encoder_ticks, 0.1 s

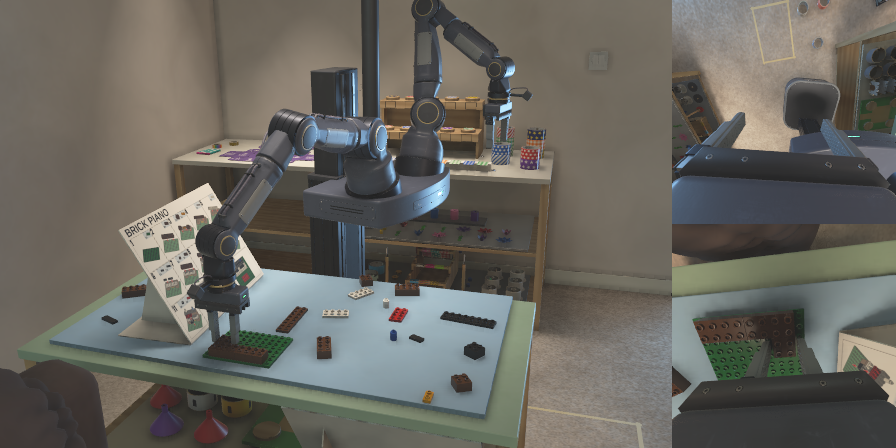R joints 86 58 -12 51 13 51 -21, 50 -775 42, 0 0 -100, -97 -24 0, 37. L joints 25 -9 20 132 -20 56 7, 271 263 317, 0 0 -100, 0 -100 0, 110. Torso joints 581. Base. Camera 987 -1705 719, -53 79 -31, 83 55 -3
3028,2710,1914,2633,2198,2632,1810,37,2332,1948,2280,3549,1816,2689,2124,110,581,0,0,2048

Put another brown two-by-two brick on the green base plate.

3009,2661,1912,2668,2187,2645,1802,37,2332,1948,2280,3549,1816,2689,2124,110,581,0,0,2048
